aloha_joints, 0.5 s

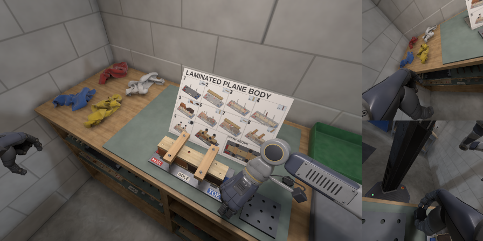R joints 69 63 -103 108 97 -82 -84, 291 -163 54, 0 0 -100, -56 83 0, 28, tips 16 24 124, 24 67 125, 6 68 125, -10 41 58, -21 40 53. L joints 103 67 -74 106 74 -74 -4, 393 459 182, 0 0 -100, -100 0 0, 44, tips 15 -6 124, 15 -87 125, 6 -44 74, -10 -40 66, -21 -39 59. Torso joints 639. Base. Head 0 46. Camera 113 1 641, 69 0 -72, 0 -100 0
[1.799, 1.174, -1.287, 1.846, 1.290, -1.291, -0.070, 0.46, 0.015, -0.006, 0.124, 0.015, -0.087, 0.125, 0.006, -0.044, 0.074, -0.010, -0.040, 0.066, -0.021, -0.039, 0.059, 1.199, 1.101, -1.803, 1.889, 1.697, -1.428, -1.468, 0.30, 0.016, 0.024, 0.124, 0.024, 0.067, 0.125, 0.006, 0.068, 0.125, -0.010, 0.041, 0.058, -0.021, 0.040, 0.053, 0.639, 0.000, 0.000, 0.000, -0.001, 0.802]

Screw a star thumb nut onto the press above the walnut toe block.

[1.799, 1.174, -1.287, 1.846, 1.290, -1.291, -0.070, 0.46, 0.015, -0.006, 0.124, 0.015, -0.087, 0.126, 0.006, -0.044, 0.074, -0.010, -0.040, 0.065, -0.021, -0.039, 0.059, 1.173, 1.175, -1.696, 1.943, 1.790, -1.471, -1.385, 0.14, 0.017, 0.046, 0.118, 0.023, 0.056, 0.122, 0.005, 0.057, 0.121, -0.011, 0.042, 0.056, -0.021, 0.041, 0.051, 0.639, 0.000, 0.000, 0.000, -0.002, 0.802]
